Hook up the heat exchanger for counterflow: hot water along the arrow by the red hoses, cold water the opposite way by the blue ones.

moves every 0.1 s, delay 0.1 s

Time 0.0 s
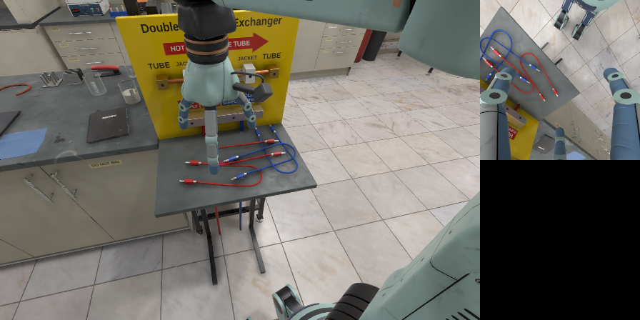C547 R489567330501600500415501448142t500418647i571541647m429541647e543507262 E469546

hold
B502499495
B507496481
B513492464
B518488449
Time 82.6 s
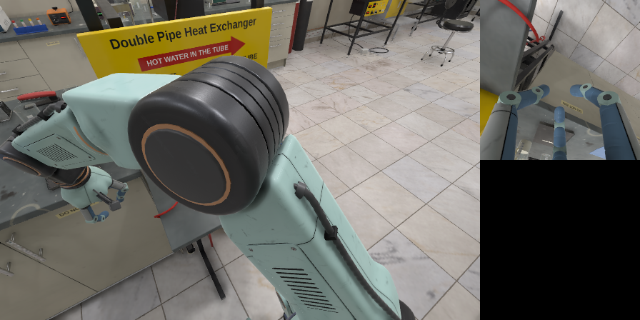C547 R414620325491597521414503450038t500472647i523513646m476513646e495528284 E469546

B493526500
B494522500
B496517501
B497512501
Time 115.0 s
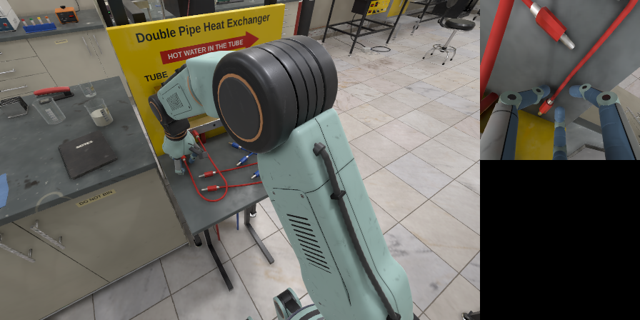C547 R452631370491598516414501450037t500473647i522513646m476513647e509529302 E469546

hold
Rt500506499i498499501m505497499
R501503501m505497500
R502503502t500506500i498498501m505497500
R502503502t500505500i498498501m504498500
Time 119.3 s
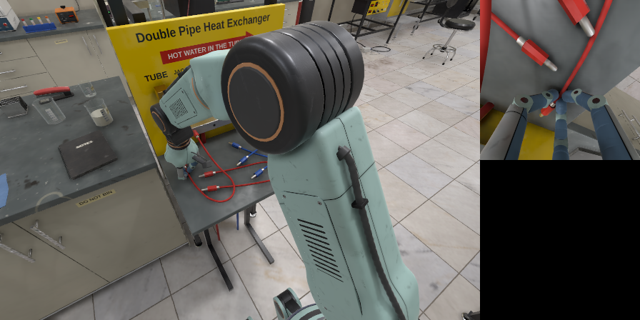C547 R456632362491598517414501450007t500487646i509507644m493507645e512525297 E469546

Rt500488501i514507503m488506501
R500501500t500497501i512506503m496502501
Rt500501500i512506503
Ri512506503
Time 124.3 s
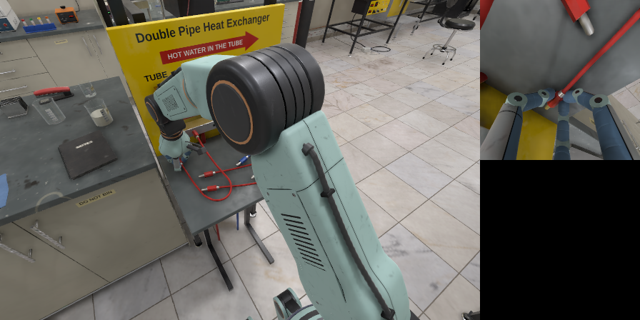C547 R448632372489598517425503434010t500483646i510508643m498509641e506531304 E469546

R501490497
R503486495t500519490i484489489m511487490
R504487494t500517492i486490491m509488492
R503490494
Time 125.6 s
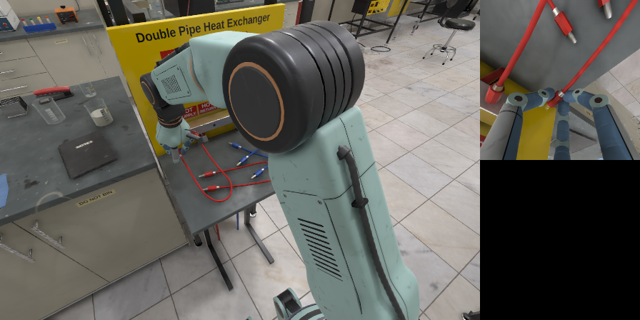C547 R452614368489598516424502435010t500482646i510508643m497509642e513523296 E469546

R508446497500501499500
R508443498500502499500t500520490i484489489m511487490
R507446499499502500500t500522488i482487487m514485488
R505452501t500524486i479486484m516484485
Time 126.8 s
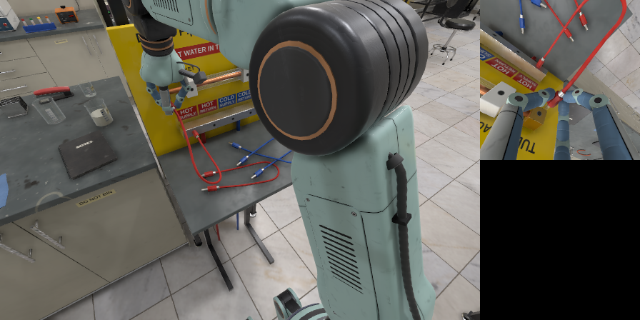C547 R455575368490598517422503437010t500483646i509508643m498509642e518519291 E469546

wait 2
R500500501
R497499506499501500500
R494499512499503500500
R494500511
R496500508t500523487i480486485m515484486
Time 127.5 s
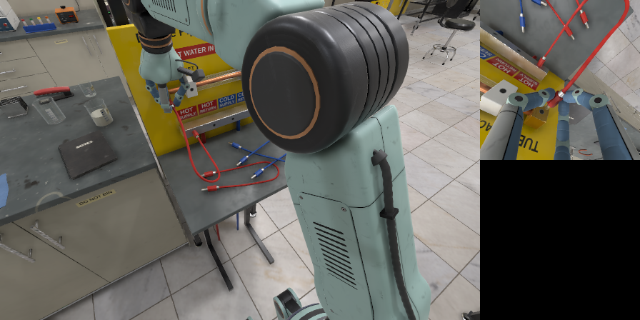C547 R454575371490598516421502439010t500483646i509508643m498509642e515522295 E469546

Rt500518491i486490491m510487492
hold
R500500500m510487491
Rt500519491i485489490
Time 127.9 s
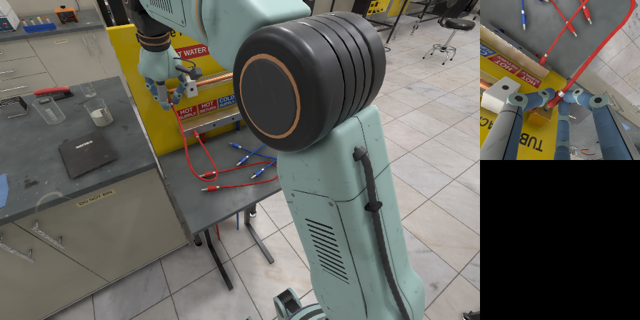C547 R453575373490598516421502439010t500483646i510508644m498509642e515523296 E469546

hold
R499500501
R499500502
R498500503
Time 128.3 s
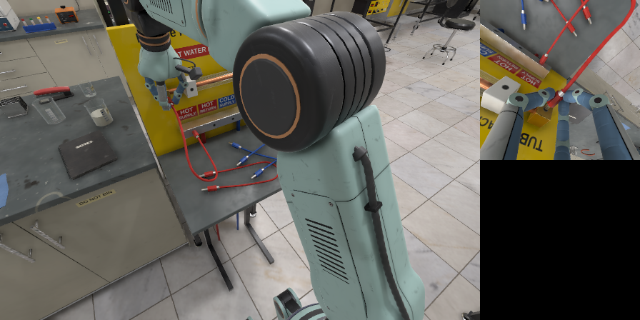C547 R453575373490598516421502439010t500483647i510508644m498509642e514523296 E469546

R498500503
R498500503
R499500502
R499500502
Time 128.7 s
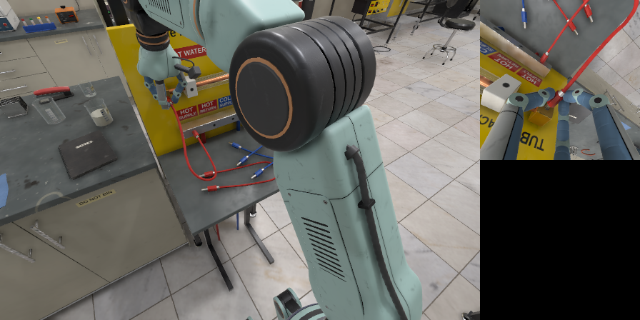C547 R452575374490598516421502439010t500483647i510508644m498509642e513524297 E469546

R498500503t500521488i482487487m513485488
R498500504t500524487i479486485m515484486
R500500501500500500500t500526485i476484482m518482483
hold
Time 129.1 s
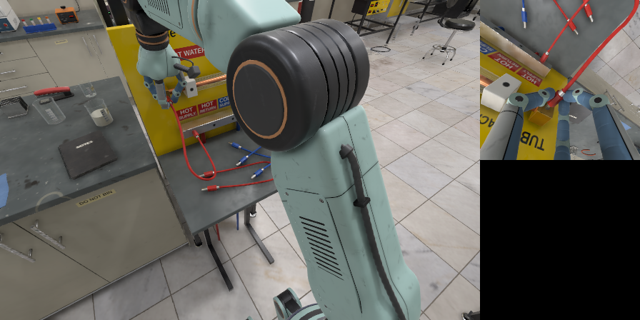C547 R452575375490598516421502439010t500483647i510508644m498509642e513524298 E469546

hold
Rt500526485
hold
hold
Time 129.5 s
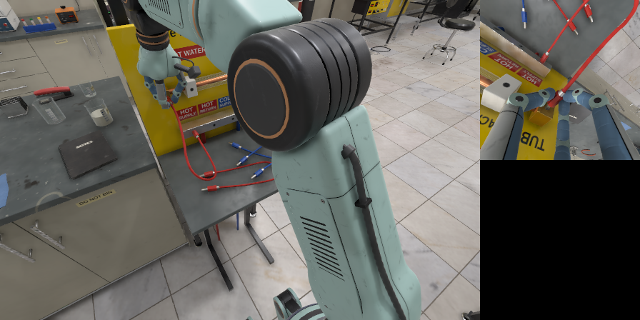C547 R452575374490598516421502439010t500483647i510508644m498509642e513524298 E469546

hold
R500500500
R501500498
R500501498t500524486i479486484m515484485
R499501498499500500500t500520490i484489489m510487490
R498501500
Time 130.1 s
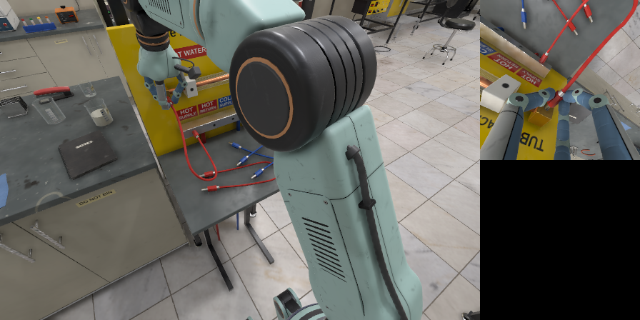C547 R452575373490598516421502439010t500483647i510508644m498509642e513524297 E469546

R498500502
R499500503
R499500502
R499500502
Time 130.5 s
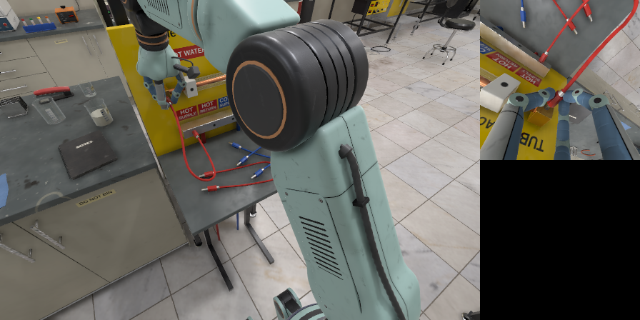C547 R452575374490598515421502439010t500483647i510508644m498509642e513525298 E469546

R498500503
R498500503
R498500503
R498500504t500522488i481487487m513485488
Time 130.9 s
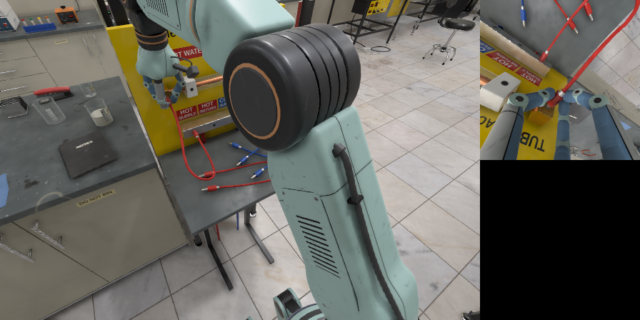C547 R451575375491598515420502439010t500483647i510508644m498509642e512526299 E469546

R498500504t500525486i479485484m516483485
R500500500t500527484i476484481m518482483
hold
hold
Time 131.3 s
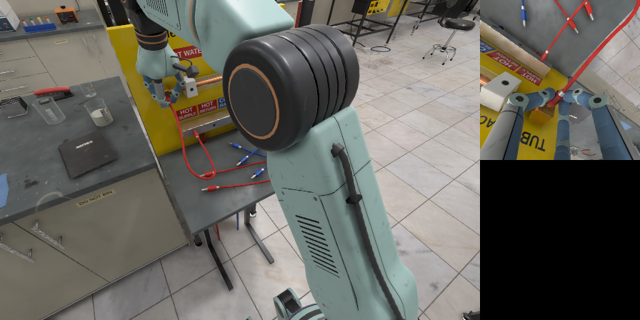C547 R451575375490598515420502439010t500483647i510508644m498509642e512526299 E469546

R499500501
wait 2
R498500503t500530481i472482476m522480478
R497500504501499499500t500533478i470481472m524478474
R496500505i469480471m524478473
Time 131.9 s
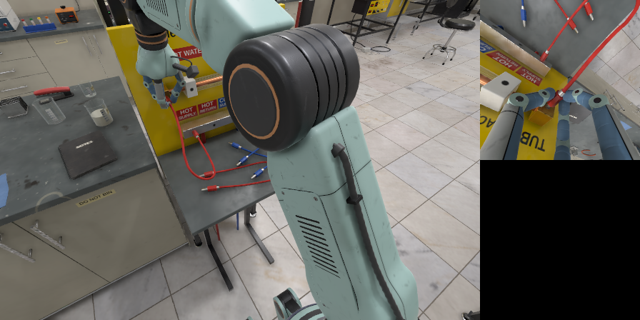C547 R451575376491598515421502439010t500483647i510508644m499509642e511526300 E469546

R495501507m524478473
R494501507
R495500506500500501500
R494501507
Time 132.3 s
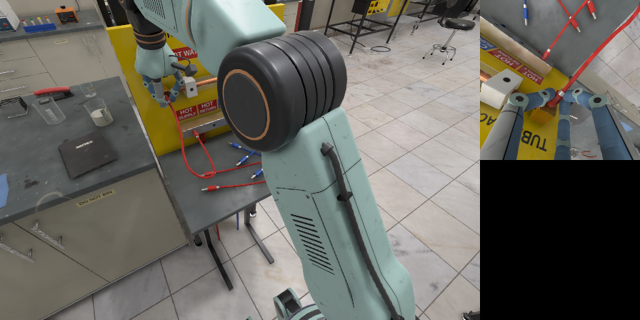C547 R450575377492598515421503439009t500483647i510507644m500509642e510528301 E469546

R493501509
R493501508
hold
hold
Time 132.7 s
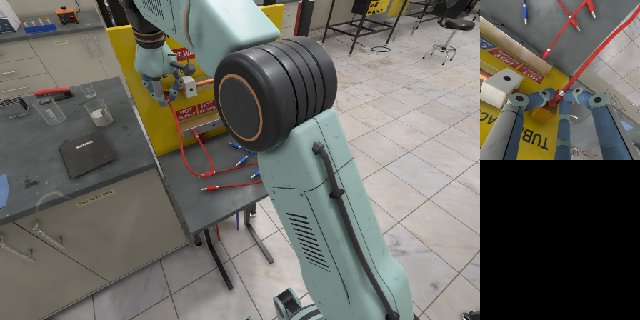C547 R449575378491599515420502440010t500483647i511507644m501509641e508529303 E469546

R495501505
R497501503
hold
hold
R495501506t500536475i466479467m525477470
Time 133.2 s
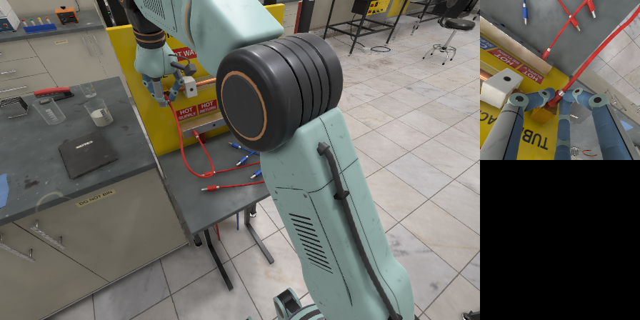C547 R450575377491598515420502440010t500483647i511507644m500509641e509528302 E469546

R493501508t500537473i464478464m527476467
R492501509t500538472i464478463m527475466
R491501510
R492501509
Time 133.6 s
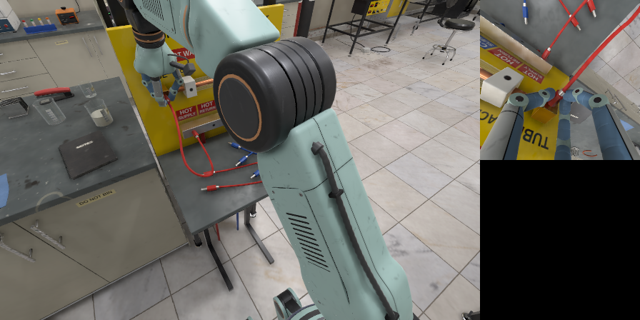C547 R449575379491599515420502440010t500483646i511507644m501509641e508530304 E469546

R492501510
hold
hold
hold
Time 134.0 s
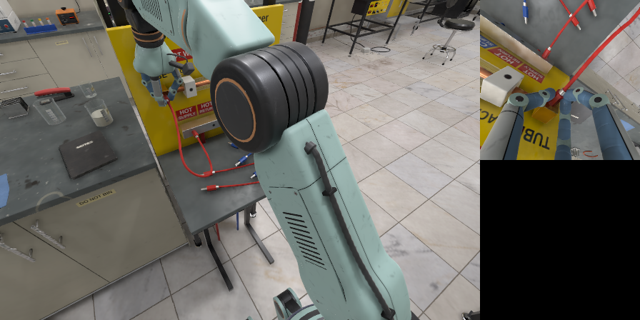C546 R448575379492599515420502440011t500484646i512508644m502509641e507531305 E469546

R494501506
R496501503
R498501500
R500501497
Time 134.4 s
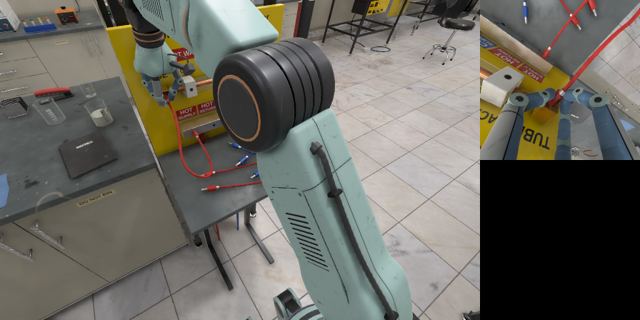C547 R449575378491598515420502440010t500484646i511507644m501509641e509529302 E469546

R500501497
hold
Ri464478463
hold
Rt500537473i464478464m527477466
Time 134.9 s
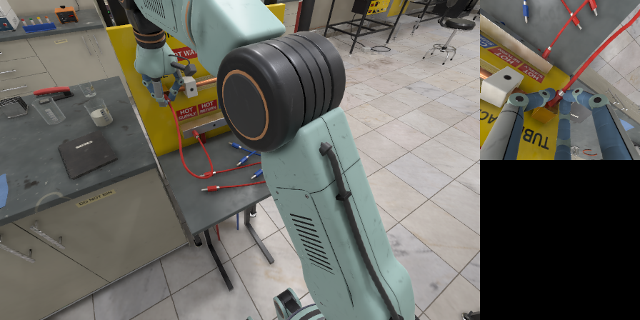C547 R449575378491598516420502439009t500483646i510507644m501509642e510528301 E469546

R499500499t500528482i473483477m519482478
R498500500t500507495i494495495m498494497
R499500500t500491500i511505502m480505504
R500500498t500489500i513506502m477507505
R506496490t500490500i515507503m478506505
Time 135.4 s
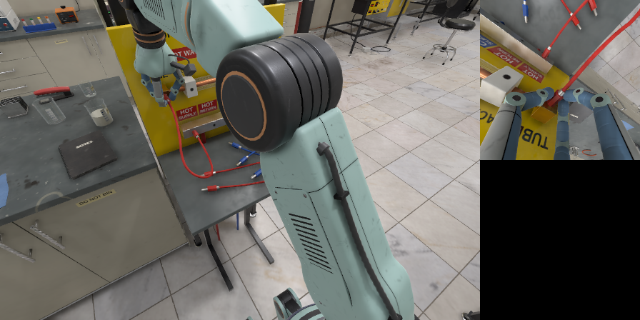C547 R449575377491598516421502439024t500477646i517510645m487511644e510528301 E469546

R512490481t500495501i508504502m488503503
R515479473t500499501i503501501m495500501
R516471469t500501500m499500500
R518471463i499500500
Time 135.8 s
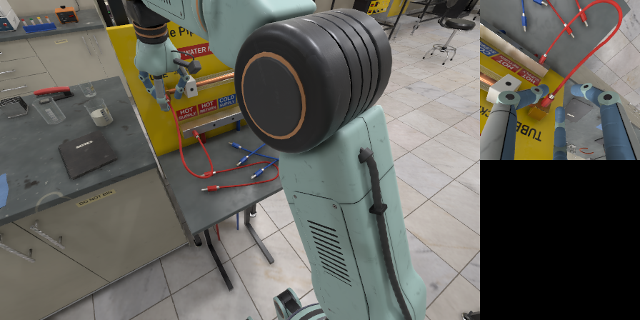C547 R455567367490598516421502439040t500472647i525514647m476514647e517520292 E469546

R519476459t500501500i499500500
R519480458
R517483460
R513487469
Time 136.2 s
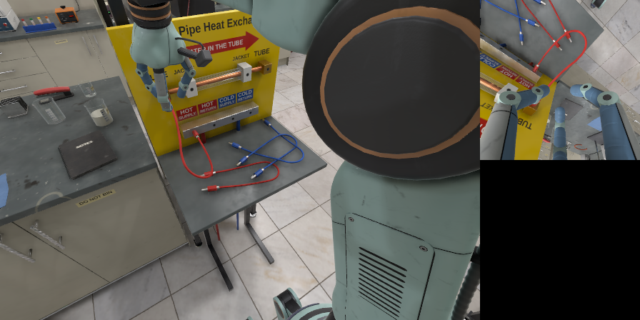C547 R463558349490598516421502439039t500473647i524514647m476514646e529511277 E469546

R509491478
R505496489
hold
hold
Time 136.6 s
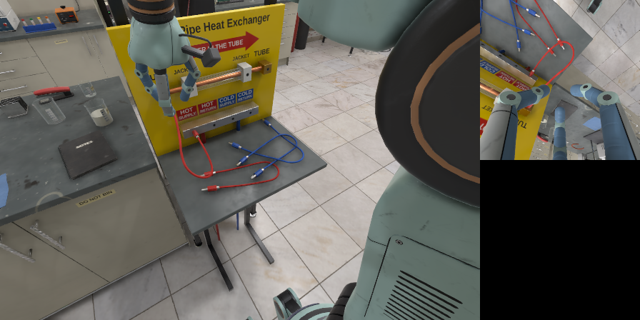C547 R466555343490598516421502439039t500473647i524514647m476514646e533509273 E469546

hold
hold
B500498500
B500496500
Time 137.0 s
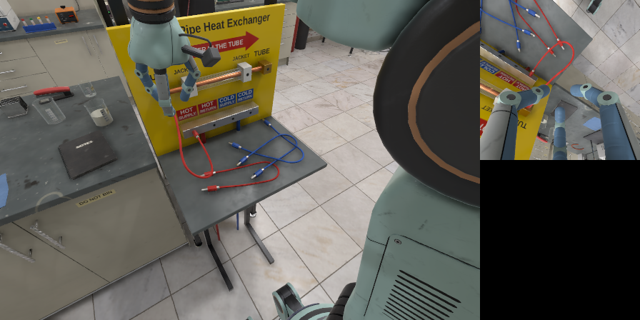C547 R466555343491598516421502439039t500473647i524514647m476514646e533509273 E469546

B501493500
B502490500
B502486500
B502483500
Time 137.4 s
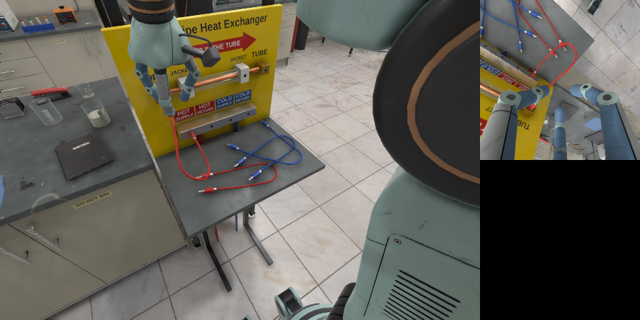C547 R466555343491598516421502439039t500473647i524514647m476514646e533509273 E469546

R501499500 B502481500
B503479500
B504476500
B504473500
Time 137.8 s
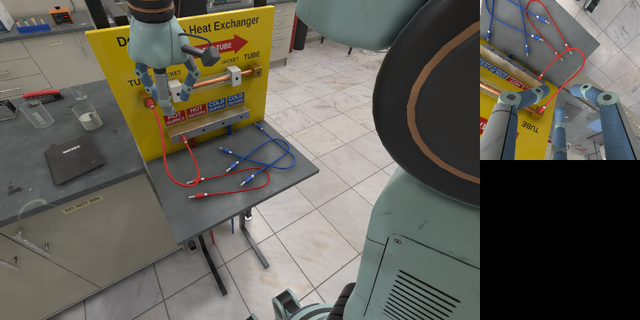C547 R466555343491598516421502439039t500473647i524514647m476514646e533509273 E469546

B504471500
B504470500
B504468500
B504466500
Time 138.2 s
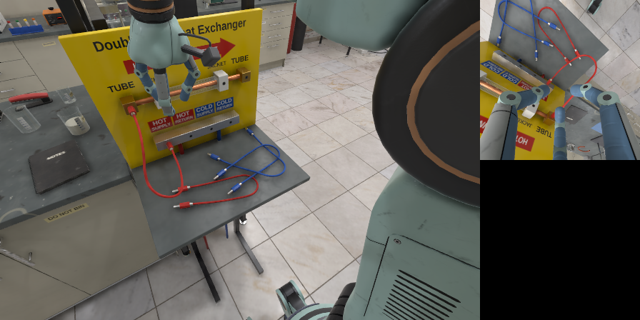C547 R466555343491598516421502439039t500473647i524514647m476514646e533510273 E469546

B505464500
B505463500
B505462500
B505461499
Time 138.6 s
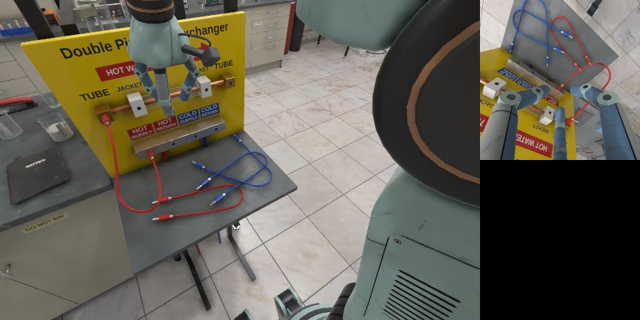C547 R466555343491598516421502439039t500473647i524514647m476514646e533510273 E469546

B506461499
B506461500
B505461500
B505461500
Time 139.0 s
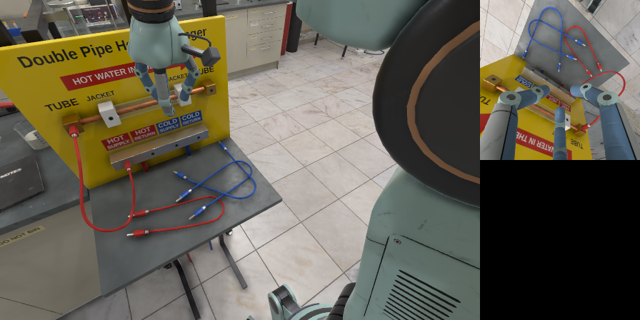C547 R466555343491598516421502439039t500473647i524514647m476514646e533510273 E469546

B505460500
B505462500
B505462500
B505463500
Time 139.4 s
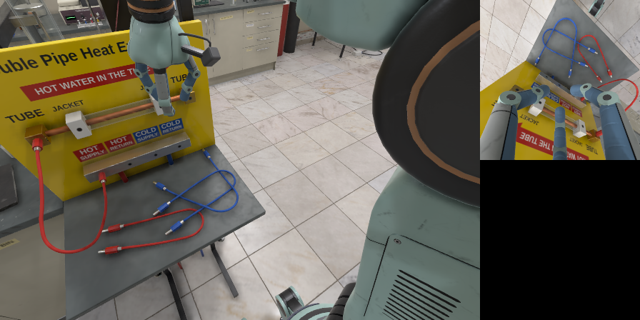C547 R466555343491598516421502439039t500473647i524514647m476514646e533510273 E469546

B505465500
B505467500
B504469500
B504470500
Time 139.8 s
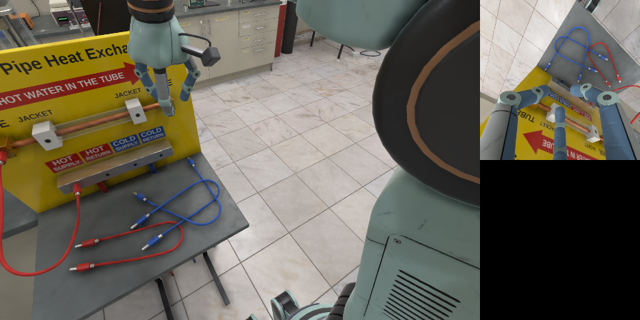C547 R466555343491598516421502439039t500473647i524514647m476514646e533510273 E469546

B504472500
B504474500
B503477500
B502480500
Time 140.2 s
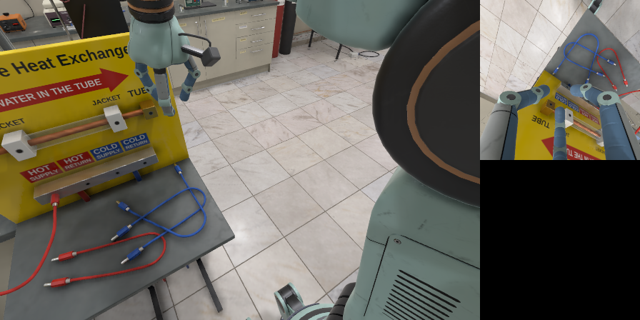C547 R466555343491598516421502439039t500473647i524514647m476514646e532510272 E469546

B502482500
R500500500 B502485500
B502488500
B502491500
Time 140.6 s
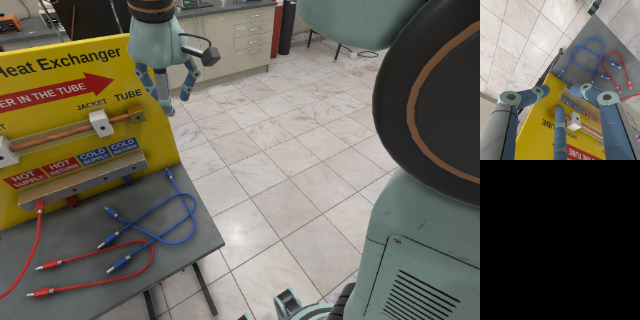C547 R466555343491598516421502439039t500473647i524514647m476514646e533510273 E469546

B501494500
hold
hold
hold
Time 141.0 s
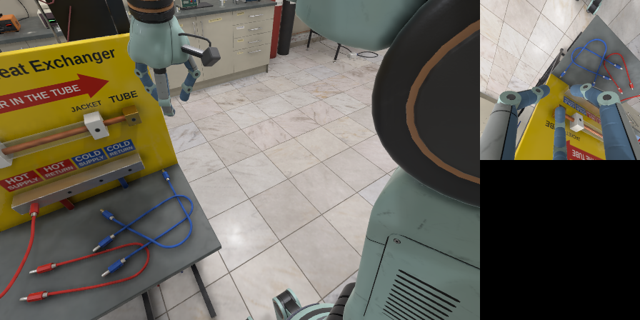C547 R466555343491598516421502439039t500473647i524514647m476514646e533510273 E469546

hold
hold
E503500
E520501
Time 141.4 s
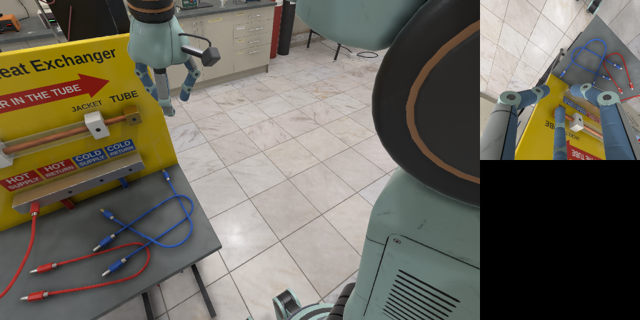C547 R466555343491598516421502439039t500473647i524514647m476514646e533510273 E469546

E550503
E584504
E612506
E625506
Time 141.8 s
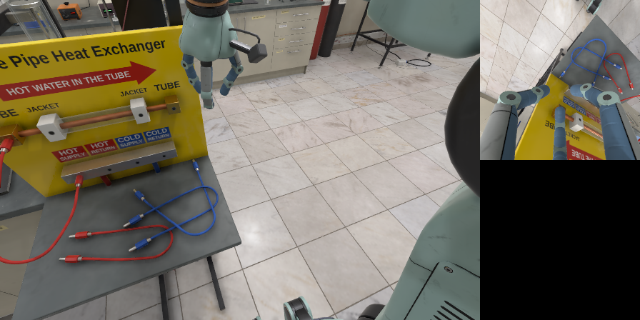C547 R493555348494598517409502458039t500473647i524514647m476514646e542509265 E482547

E621506
E598505
E564503
hold
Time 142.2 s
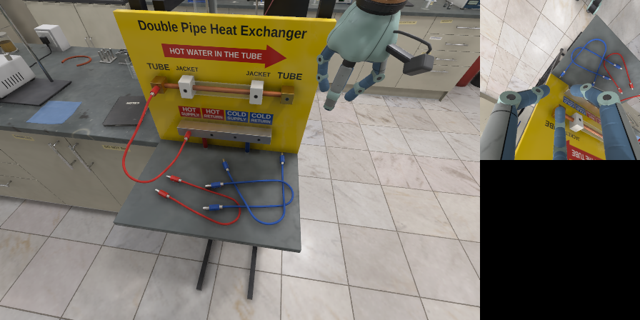C549 R553554337504598518400502509039t500473647i524514647m476514646e554509240 E512549

hold
hold
hold
hold
hold
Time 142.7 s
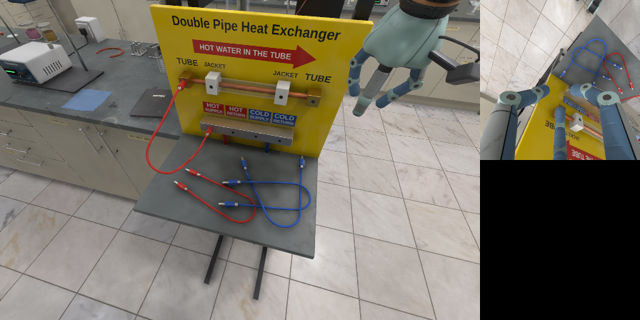C549 R558554334505598518401502514039t500473647i524514647m476514646e555509238 E514549

R491508501500492500500
R481517502500484500500
R473525504500477500500
R467531505500471500500
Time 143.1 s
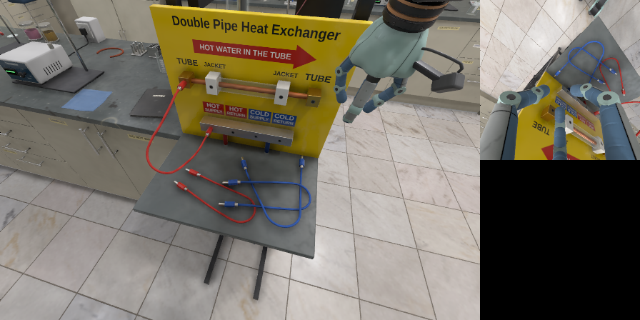C549 R550561335501598518400502492039t500473647i524514647m476514646e554509237 E514549

R464534505500469500500
R463534505500468501500
R463534505500468501500
R463534505500468501500
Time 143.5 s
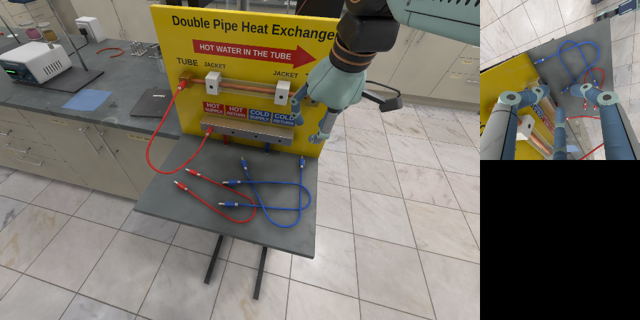C549 R534576337492598516415502447039t500473647i524514647m476514646e553510241 E514549

R463534505500468500500
R463534505500468500500
R463534505500468501500
R463534506500468501500
